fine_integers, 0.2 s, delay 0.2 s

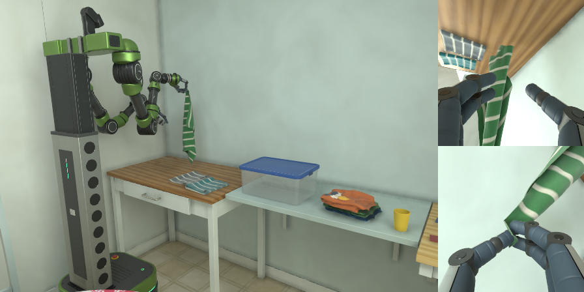R 658 -126 1355, 83 -10 -54, -35 67 -66, 0, tips 0 -3 140, 12 7 145, -12 6 144. L 671 104 1113, 15 -66 -74, 97 23 -1, 39, tips 0 28 146, 12 -28 147, -12 -28 147. Base. Camera -1059 -1561 1400, 81 55 -20, 56 -83 -2
65818,-12634,135450,-8407,20388,-5875,0,0,-287,14027,1151,675,14492,-1152,639,14432,67105,10380,111302,15536,19595,-6075,3879,0,2828,14551,1152,-2761,14685,-1151,-2761,14665,0,0,0

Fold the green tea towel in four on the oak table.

66109,-13071,137607,-8272,19935,-6137,0,0,1084,13269,1152,-858,13697,-1152,-839,13711,66773,10044,111704,15344,19296,-6245,3906,0,2762,14547,1151,-2782,14683,-1151,-2746,14661,-2,-6,-1
